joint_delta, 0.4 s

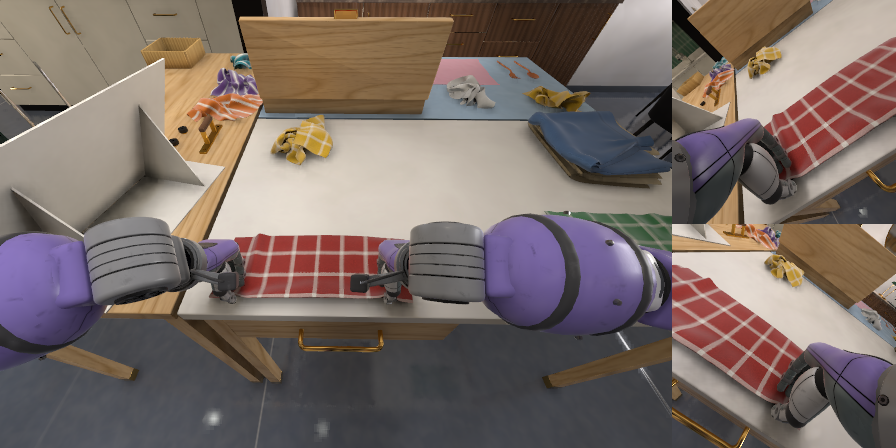R joints 87 45 -80 137 35 -96 85, 388 -91 824, -15 0 -99, 99 0 -15, 18, tips 15 30 125, 21 63 125, 4 63 126, -12 64 122. L joints 71 62 -61 140 38 -86 70, 389 180 825, -16 0 -99, -99 0 16, 18, tips 15 -30 124, 21 -64 125, 4 -63 125, -13 -64 122. Torso joints 375. Base. Head 0 50. Camera 180 0 1250, 64 0 -77, 0 -100 0

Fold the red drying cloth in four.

R520504519505519496483508t500497500i500503500m500503500r500503500 L526490513503511470491510t500504500i500496500m500496500r500496500 E501499
